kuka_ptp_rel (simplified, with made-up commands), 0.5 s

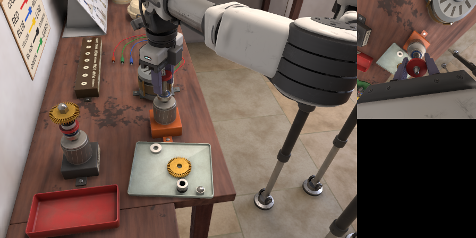R joints -38 106 90 119 76 82 -30, 626 -159 156, 0 0 -100, -76 -64 0, 41. Torso joints 551. Camera 785 413 609, -24 -68 -70, -95 32 1

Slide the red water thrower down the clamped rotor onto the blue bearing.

PTP_REL {A1 0.00, A2 -0.06, A3 0.13, A4 0.15, A5 0.18, A6 -0.13, A7 -0.13}
GRIP(30.8)
